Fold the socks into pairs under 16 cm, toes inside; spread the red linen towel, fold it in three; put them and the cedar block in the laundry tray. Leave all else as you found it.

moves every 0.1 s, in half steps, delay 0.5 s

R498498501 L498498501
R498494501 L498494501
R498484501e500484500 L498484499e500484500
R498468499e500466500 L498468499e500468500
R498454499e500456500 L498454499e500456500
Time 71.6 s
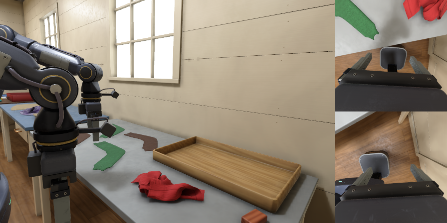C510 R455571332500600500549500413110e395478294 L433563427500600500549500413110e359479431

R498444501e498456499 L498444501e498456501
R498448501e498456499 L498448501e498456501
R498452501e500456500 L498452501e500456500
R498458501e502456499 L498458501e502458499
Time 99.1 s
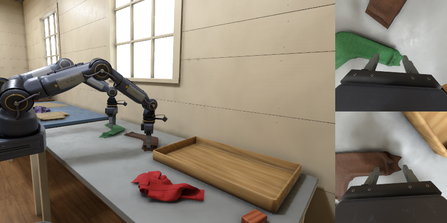C510 R478602516500600505504505400067e424499477 L408592577500600500493500400067e343495560

L496500499
hold
hold
R500506500 L499506498
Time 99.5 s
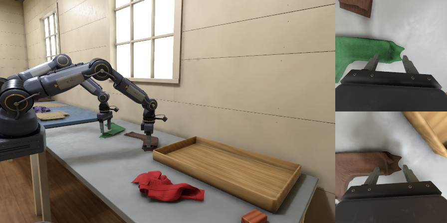C510 R478602516500600505504505400067e424499477 L398601573502600505468506405067e339489559

R502514499 L499516498
R504524499 L499526496
R504530499 L497532497
R502526499 L497526497
R502518499502500499483 L498518499500500500483
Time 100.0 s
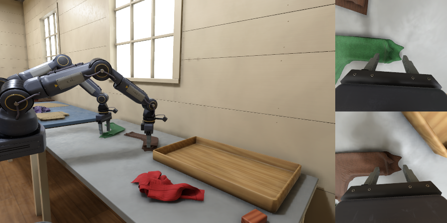C510 R478602516500600505504505400067e424499477 L398601573502600505468505405067e339489559

R500506506 L501508504
R499504511500500500467 L503504510500500500466
R497504518 L504504515
R495504514498500501467 L503504518500500500460
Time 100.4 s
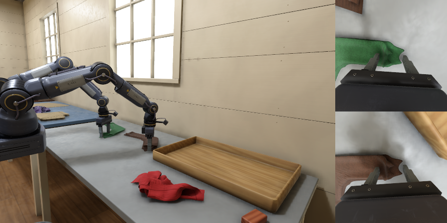C510 R479607516499600505504505400067e425503477 L398607572502600505468505405067e341493559

R495504512 L502504514500500500461
R496506509498500501490 L501504512498500501490
R495506514498500501492 L501506510498500501490
R495506514498500501494 L501506512498500501492
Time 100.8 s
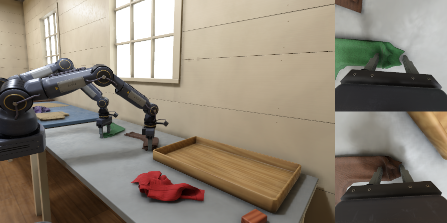C510 R480608518500600506504506400042e426505478 L398608573502600505468505405063e342495560

R496506516 L502506516500500500492
R497506518 L502506516500500500470
R495506514 L498506509
R493506506 L496506501
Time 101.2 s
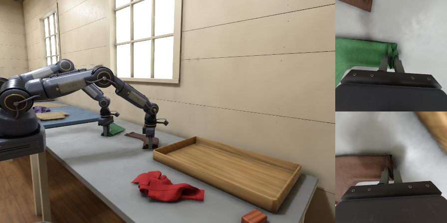C510 R480608521500600506504506400009e425507480 L400608576502600505468506405016e342496561

hold
hold
hold
hold
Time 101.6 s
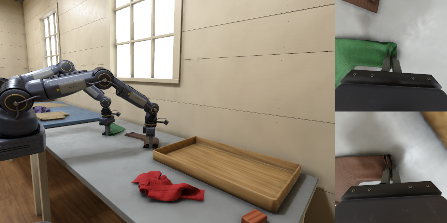C510 R480608524500600505504505400007e425509482 L401608579502600506468506405006e342498562

hold
R490494509500496500500 L494494510498496501500
R484476519498490501500 L493476521496490501500
R479444537496482499500 L493444541496480501500
R473416553496474499500 L493416556496470501500
R467406567496466499500 L491408573494462502500
R461420577494462500500 L488420584494456502500
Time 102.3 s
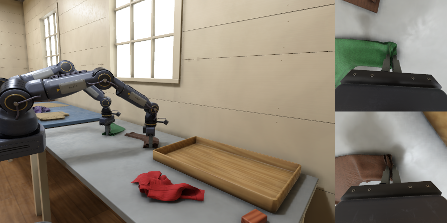C510 R480608525500600505504505400007e425509482 L401608580502600506468506405006e342498563

R455444593496456499500 L488444601496448501500
R451472601499452498500 L489472609498444501500
R451502601503450495500 L489504609499444498500
R455530591508454490500 L488530601501448498500
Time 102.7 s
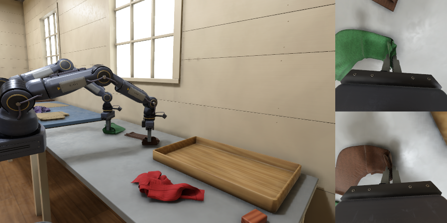C510 R476598532499600503516503401006e421504486 L400598587501600503481503402006e338494565

R460548580509460487500 L490548590506454490500
R464556572511464487500 L491556581511460480500
R468556559511474489500 L493554566513470480500
R477550544512484490500 L494550547510480483500
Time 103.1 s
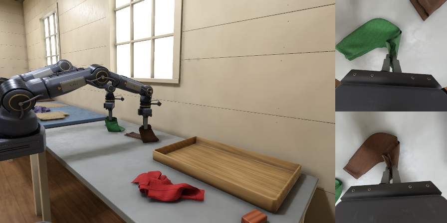C510 R468586551500600500545500411006e415506496 L398586608499600500517500401006e335498570

R485538529509490493500 L496538532509488487500
R490524517505494496529 L497524519506494492529
R490508509 L495506512
R489498505 L491498507
